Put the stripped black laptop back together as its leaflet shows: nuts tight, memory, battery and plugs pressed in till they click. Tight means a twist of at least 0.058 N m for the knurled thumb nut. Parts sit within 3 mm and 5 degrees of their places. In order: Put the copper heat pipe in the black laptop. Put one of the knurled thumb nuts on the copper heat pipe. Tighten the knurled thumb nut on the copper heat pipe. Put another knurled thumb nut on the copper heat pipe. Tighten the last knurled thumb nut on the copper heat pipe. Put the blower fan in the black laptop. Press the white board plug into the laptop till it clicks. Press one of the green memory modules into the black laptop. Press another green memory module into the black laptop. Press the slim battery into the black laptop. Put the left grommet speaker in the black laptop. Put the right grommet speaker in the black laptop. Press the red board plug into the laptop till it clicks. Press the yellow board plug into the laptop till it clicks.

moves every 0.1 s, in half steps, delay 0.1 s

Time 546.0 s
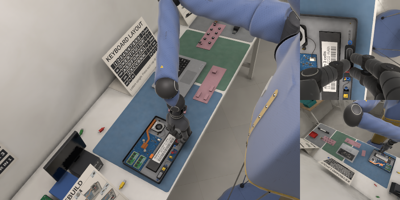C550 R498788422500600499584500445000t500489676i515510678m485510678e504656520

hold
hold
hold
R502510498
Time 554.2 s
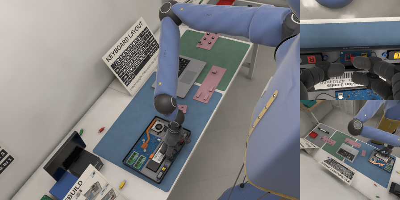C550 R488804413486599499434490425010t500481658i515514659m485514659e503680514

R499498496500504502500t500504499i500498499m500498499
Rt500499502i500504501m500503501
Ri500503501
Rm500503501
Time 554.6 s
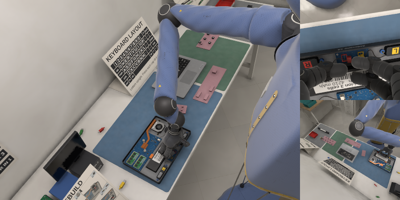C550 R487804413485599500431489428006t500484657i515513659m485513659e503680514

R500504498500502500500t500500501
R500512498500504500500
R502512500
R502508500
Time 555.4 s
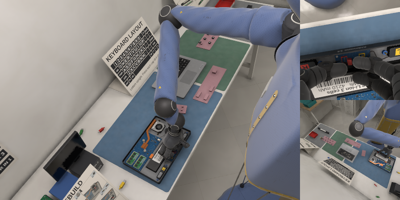C550 R487807413485599500430489429008t500484659i515514659m485515660e503682514

Ri500502502
R500500498502500500500t500505500i500498502m500496501
Ri500496501
Rt500505500i500496501m500495500
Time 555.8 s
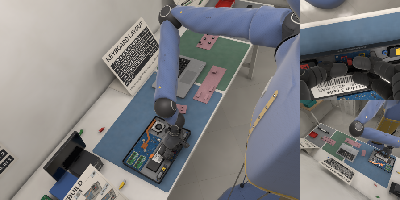C550 R487807413485599500430489429007t500485659i515513659m485515660e503682514

Rt500504500i500496501m500494500
Rt500500499i500499500m500499499
R504494499t500502498i500498499m500499499
R506490499t500503497i500498498m500500498
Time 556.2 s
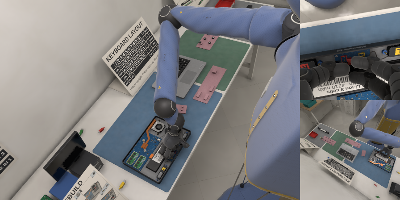C550 R487807413485599500430489429000t500488660i515511661m485509660e503682514

R511490502
R514494508t500504498i500496498m500498499
R511496506i500495498
Rt500503499
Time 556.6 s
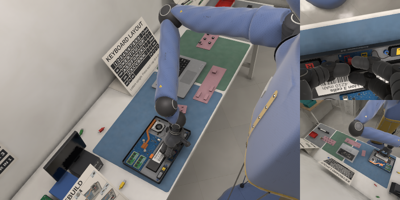C550 R489806415485599500430490429000t500489658i515512661m485508658e504681515

hold
R499498496i500494497
hold
R500500498
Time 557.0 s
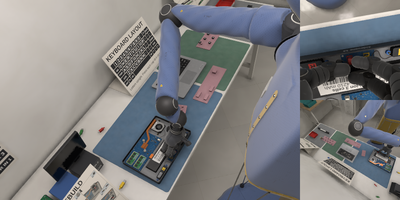C550 R489805414485599500430490429000t500489659i515512661m485507658e504681515

hold
R502502500
R502504500
R502504498
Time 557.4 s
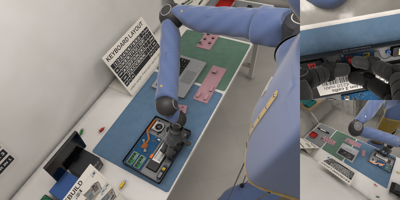C550 R489806415485599500430490429000t500489659i515512661m485507658e504682515

R502502498
R502502498
hold
hold
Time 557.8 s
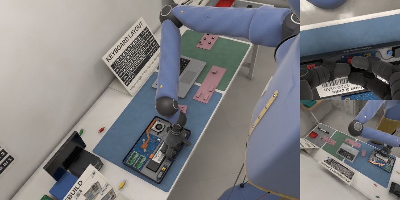C550 R489807415485599500430490429000t500489659i515512661m485507658e504682515

Rt500502499i500495497
Rt500501500i500498499
Rt500499500i500501500m500501500
Rt500498500i500502500m500502500
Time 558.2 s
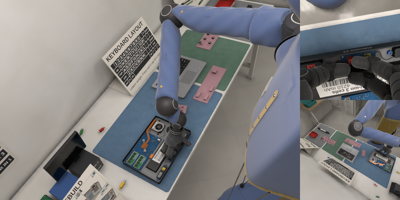C550 R489807415485599500430490429000t500489659i515512661m485507658e505682515

Rt500496500i500504500m500504500
Rt500496500i500504500m500504500
Rt500497500i500502500m500505501
hold
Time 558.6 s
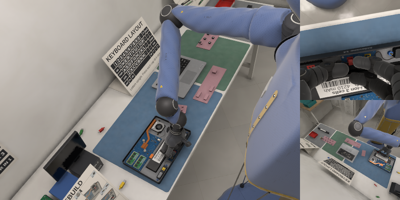C550 R489807415485599500430490429006t500485659i515515661m485511658e505682515

Rt500499500i500500499m500503501
Rm500502501
hold
R500494498
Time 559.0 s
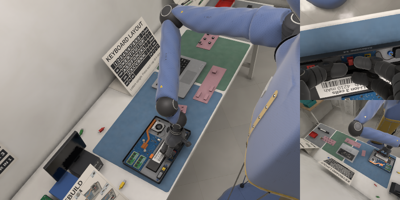C550 R489807415485599500430490429008t500484659i515515660m485514659e504682515

R500492498
R502492498
R502492498
hold
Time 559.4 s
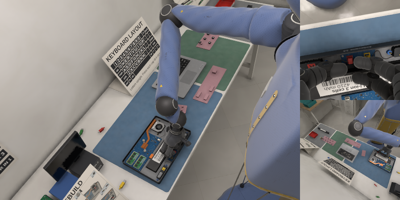C550 R489806415485599500430490429009t500484659i515515660m485514660e504682515

hold
hold
R501500494497500486500t500505500i500495500m500496500
R501500494495500474500e501490504
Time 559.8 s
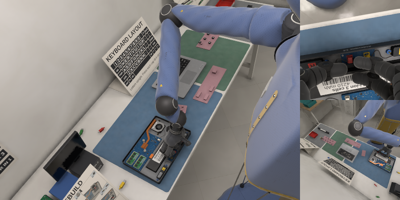C550 R489806415487599500430491429008t500484659i515515660m485514660e504681515

R499498496497500482500t500505500i500495500m500495500
R499498496t500504500i500495500m500495500
R500500498500500498500t500499500i500499500m500501500
R500500498t500503497i500497498m500497498
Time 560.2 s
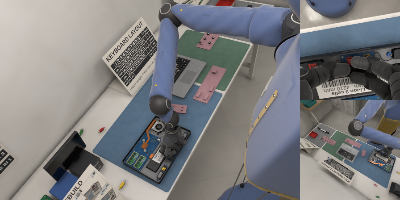C550 R489806414497600498429497429000t500489659i515510660m485509660e504680515

R502502498t500509494i500492496m500492496
R502504498t500516490i500487493m500487493
R502506498i500488494m500488494
R502506498t500509495i500492496m500492496
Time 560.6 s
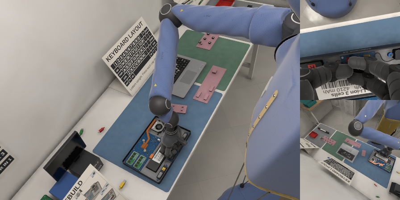C550 R489807414498600498429497429000t500495655i515505658m485505657e504681515

R502508498t500509495i500492496m500492496
R502510498t500512493i500490495m500490495
R502514498
R502516498
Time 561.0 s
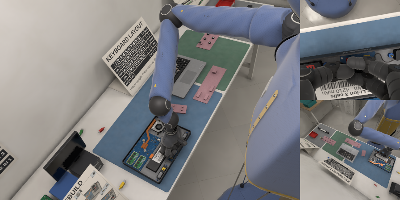C550 R489808414498600497429497429000t500496655i515504657m485504657e504682515

hold
R504516499
hold
hold
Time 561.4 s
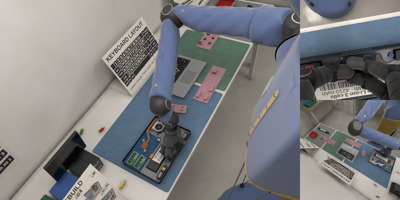C550 R489808414497600497429496430000t500496654i515504656m485504657e505682516

R502508498t500509495i500492497m500492496
R502502498t500501499i500499500m500499499
R502496498t500491503i500508503m500508502
R502490498502500502500t500488503i500511503m500511502
R504486497503500507500t500490503i500510503
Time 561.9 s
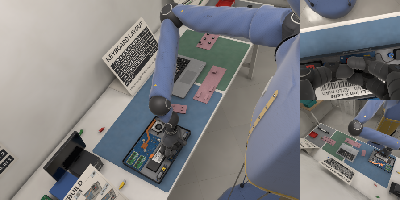C550 R489807414498600497429496429000t500492656i515507658m485507658e505681516

R504484499505500513500
R504486499505502515500t500498501
R502488498503502516500e500494502
R502492498
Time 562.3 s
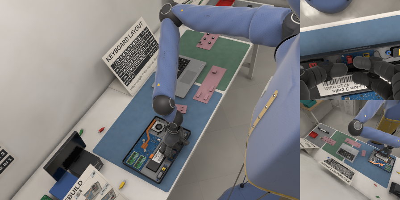C550 R489805414488599500429491430008t500484658i515515660m485515660e504680515

hold
hold
hold
R499498496500484500500
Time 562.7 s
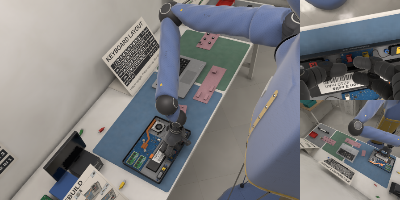C550 R489804415486599500429490430009t500483659i515515660m485515660e504680515

R497496494500464500500
R497494496500444498500
R497494494499428496500e519484525
R497494493499420496500
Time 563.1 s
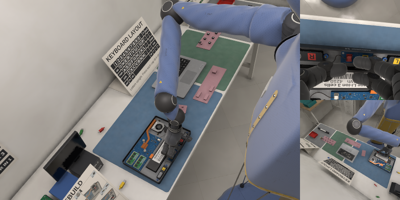C550 R488804414488599494463490408009t500483659i515515660m485515660e506678519

R494494491499416496500e506478511
R494494491501414494500e494472503
R494494491501414494500e486472491
R494494491501412496500e480472483
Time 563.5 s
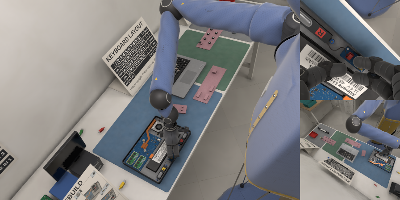C550 R487803412498599489527490404009t500483659i515515660m485515660e504672518

R494494491503412495500e470470471
R496494489504412497500e464468462
R494496489504412497500e461466457
R496496491506412497500
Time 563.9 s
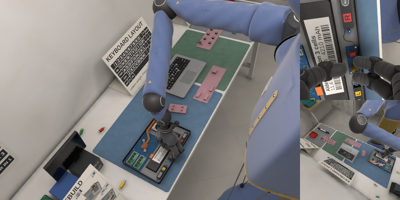C550 R486802411506600492576490435009t500483659i515515660m485515660e499666512

R496498489506412499500
R496498489506412499500
R498498488506410501500e460470439
R498498490507412503500
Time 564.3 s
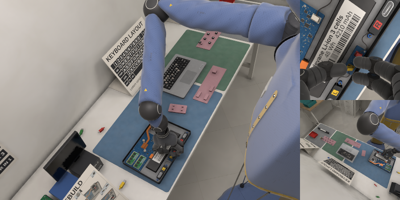C550 R485802409509600503599491506009t500483659i515515660m485515660e487658497

R498500490507412503500
R498502490507412503500e469474445
R498500490505412503500e474470450
R498500490505412503500e479476457
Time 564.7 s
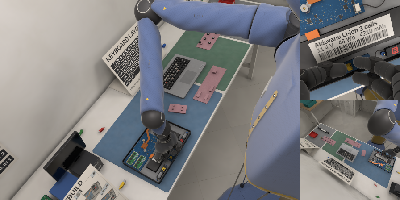C550 R484803408502599511573491567009t500483659i515515660m485515660e481652484

R498500490503414504500e490496482
R498500492503422504500e504520509
R499500494501430504500e505518515
R501500496501446504500
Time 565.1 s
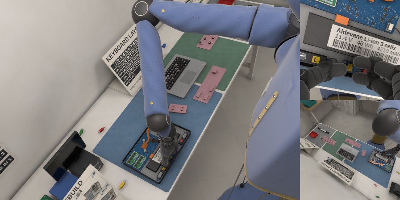C550 R483803406493599511522491597009t500483659i515515660m485515660e480652483

R499498494501462504500
R499498494500480502500
hold
hold
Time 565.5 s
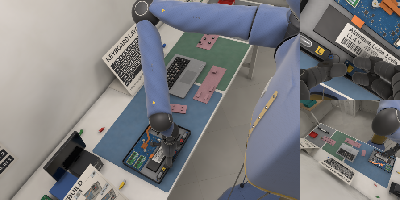C550 R483803406490599509504491600009t500483659i515515660m485515660e480651482

hold
hold
R502506500500502500500
R502514502500506500500
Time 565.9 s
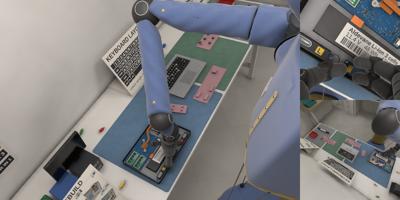C550 R483804406490599509504491600009t500483659i515515660m485515660e480651483

R502514502e505522513
R502510500e507526517
Re507522517
hold
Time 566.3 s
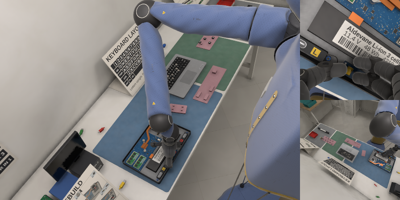C550 R483807406491599509507491599009t500484658i515515660m485515660e481657485

hold
hold
Rt500505500i500496500m500496500
Rt500506500i500495500
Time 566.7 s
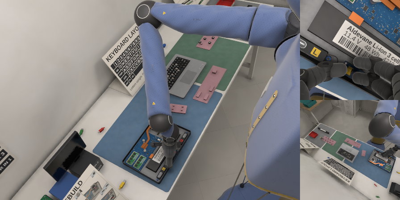C550 R483807406490599509507491599009t500484659i515515660m485515660e481657485

Ri500495500m500495500
Rt500504500i500495500m500495500
Rt500500499i500499500m500499500
R502496498500506500500t500502498i500498498m500497498
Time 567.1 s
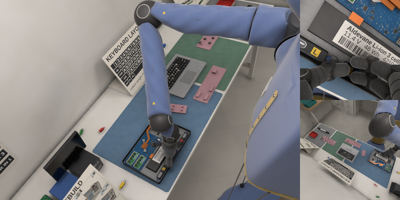C550 R483807406490599509507491599000t500489659i515509660m485512661e481657485

R502494498500514500500t500504497i500497498m500496497
R502494500500524500500m500496498
R502496502500532500500
R504498499500534500500
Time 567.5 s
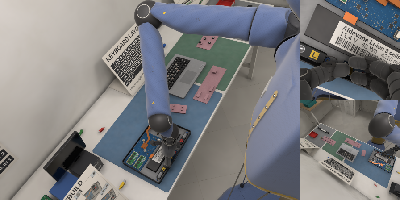C550 R484806407492599510524492597000t500489658i515506658m485512661e481658486

R504498499502530500500
R502498498502518500500
hold
hold
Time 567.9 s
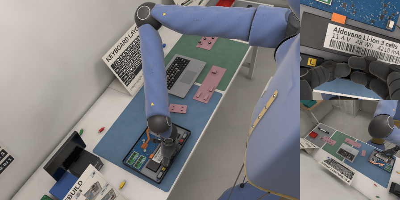C550 R484806407494599512538491592000t500489658i515506658m485512661e481659485

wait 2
R502500498
R501502496500502500500
R501502496
R502502498
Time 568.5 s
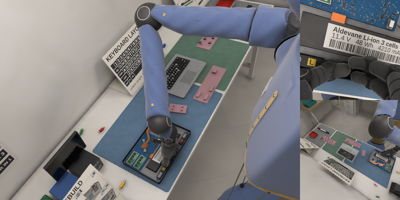C550 R484806407494599512538491592000t500489658i515506658m485512661e481659485

R500504498
hold
R502502500
hold
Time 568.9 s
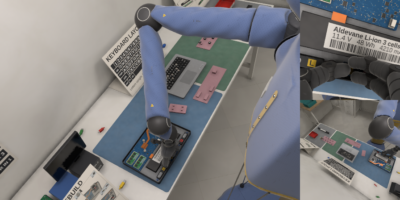C550 R484807406494599512538491592000t500489658i515506658m485512661e481660485

hold
Rt500503499
Rt500501499i500502501m500497498
Rt500497500i500506501m500500499
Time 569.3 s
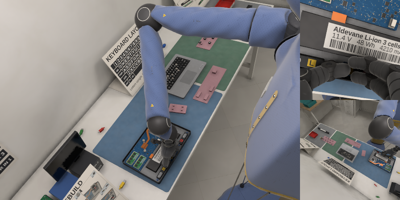C550 R484807406494599512538491592000t500489658i515506658m485512661e481660485

Rt500495500i500509501m500503499
Rt500495501i500507501
Rt500495501
Rt500496502
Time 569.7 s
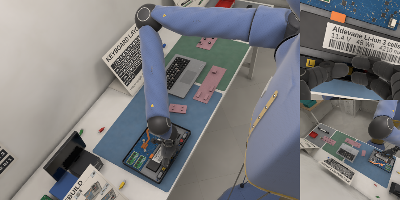C550 R484808407494599512538491592006t500485657i515514660m485514660e481661485

hold
Rt500497502
R499496496t500497502
R499494496
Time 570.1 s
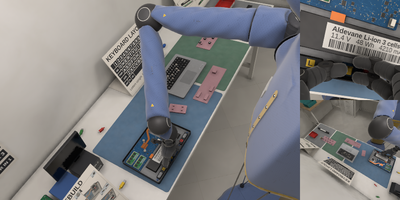C550 R484807407494599512538491592008t500484658i515514660m485515660e481660485

R502492498t500500501
R502492500t500501499
Rt500502499
R502496498
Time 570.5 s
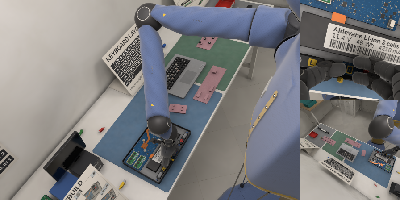C550 R484806407494599512538491592010t500482659i515514660m485515660e481660485

hold
hold
hold
hold
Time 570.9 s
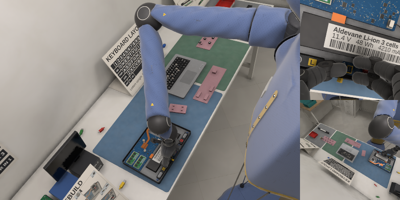C550 R484806407494599512538491592009t500483659i515514660m485515660e481659485

R502498500490500492500t500504500i500496500m500496500
R502498500483500485500t500505500i500495500m500495500
R500498502486500491500e526498552
R500498500t500504500i500495500m500495500
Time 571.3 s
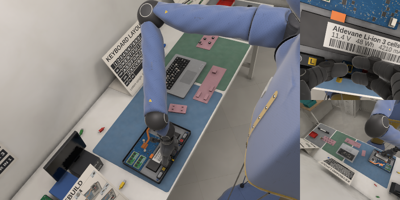C550 R484806407501600505538495592002t500487659i515511660m485512660e485660493

R501498496t500504500i500495500m500495500
R501500494t500504500i500495500m500495500
R502504498t500504500i500495500m500495500
R502504500t500504500m500496500
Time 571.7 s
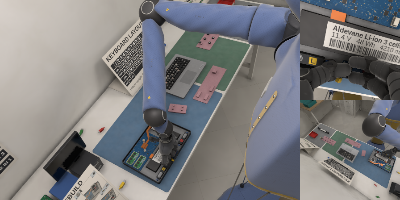C550 R484807407501600503538496593000t500491659i515506660m485506660e485660493

R502506500t500500499i500499500m500499500
R502506498t500505496i500496497m500496497
R500508498t500511492i500491495m500491494
R499510496t500516489i500487493m500487492
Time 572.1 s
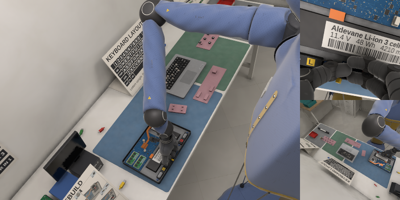C550 R484808407501600503538497593000t500492659i515504659m485505660e485661493

R499512496t500516489i500486493m500486492
R499514496500500498500i500487494m500487492
hold
R499514496
